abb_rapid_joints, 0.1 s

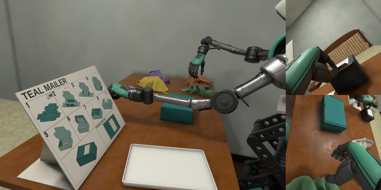R joints 77 42 -60 88 88 -85 -38, 533 -151 158, -5 -22 -97, 18 96 -23, 52, tips 15 13 124, 21 80 125, 4 80 125, -12 81 122, -28 83 109. L joints 46 20 -4 49 -66 -11 85, 772 449 91, 72 28 -64, -60 -23 -77, 0, tips 16 -43 123, 17 -53 124, 7 -45 63, -10 -42 57, -22 -42 51. Torso joints 235. Base. Camera 82 1108 434, 55 -77 -32, -80 -59 5
T_ROB_R: MoveAbsJ [76.7,41.7,-60.5,88.0,88.4,-85.2,-37.8], vmax, fine, tool0;
T_ROB_R: g_MoveTo 52.2;
T_ROB_R: Set_thumb [15.3,13.1,124.4];
T_ROB_R: Set_index [21.0,80.2,125.3];
T_ROB_R: Set_middle [4.2,80.4,125.4];
T_ROB_R: Set_ring [-12.3,81.1,121.6];
T_ROB_R: Set_little [-27.5,82.8,109.3];
T_ROB_L: MoveAbsJ [46.3,20.0,-4.1,48.9,-66.0,-11.3,84.7], vmax, fine, tool0;
T_ROB_L: g_MoveTo 0.0;
T_ROB_L: Set_thumb [15.8,-43.1,122.6];
T_ROB_L: Set_index [17.1,-53.3,124.2];
T_ROB_L: Set_middle [6.7,-44.6,63.2];
T_ROB_L: Set_ring [-9.8,-41.6,56.9];
T_ROB_L: Set_little [-21.8,-41.7,51.5];
Set_torso [234.6];
Set_base [0.0,0.0,0.0];

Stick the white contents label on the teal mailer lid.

T_ROB_R: MoveAbsJ [76.7,41.6,-60.5,87.9,88.4,-85.2,-37.8], vmax, fine, tool0;
T_ROB_R: g_MoveTo 52.6;
T_ROB_R: Set_thumb [15.3,13.1,124.1];
T_ROB_R: Set_middle [4.3,80.5,125.4];
T_ROB_R: Set_ring [-12.3,80.9,121.5];
T_ROB_R: Set_little [-27.5,82.7,109.3];
T_ROB_L: MoveAbsJ [43.9,22.9,-7.9,54.7,-54.0,-14.6,77.3], vmax, fine, tool0;
T_ROB_L: Set_thumb [16.7,-56.6,117.0];
T_ROB_L: Set_index [19.2,-38.6,118.1];
T_ROB_L: Set_middle [6.7,-44.8,62.7];
T_ROB_L: Set_ring [-10.7,-42.3,56.5];
T_ROB_L: Set_little [-21.5,-41.7,51.1];
Set_base [-0.1,0.0,0.0];
